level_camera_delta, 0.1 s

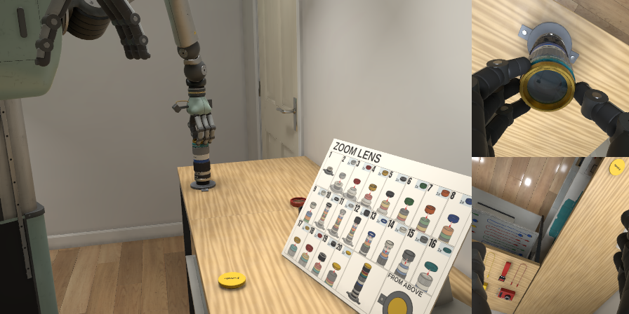R -215 15 752, 0 100 0, 77 0 64, 126, tips 0 -75 145, 23 74 147, 0 74 147, -23 74 147. L -140 342 1656, 0 100 -1, -54 0 84, 48, tips 0 31 145, 23 -27 146, 0 -35 147, -23 -26 145. Base. Camera 1363, -1 24 97, 100 5 0

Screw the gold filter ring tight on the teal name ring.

R500500500500500500500 L501501500500536500485t500487497i500504499m500514498r500503500 B500500500
